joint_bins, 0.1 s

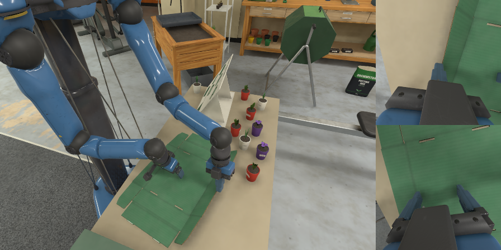R joints -19 0 102 19 -95 -69, 414 -24 819, 0 35 -94, 100 0 0, 89. L joints -20 36 57 7 -82 -70, 638 -17 854, 14 -18 -97, -99 -2 -14, 0. Torso joints 693. Base. Camera 791 -466 1573, -41 64 -65, 85 52 -3

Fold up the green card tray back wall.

128 128 128 128 128 128 244 127 123 139 128 122 130 3 128 128 128 128
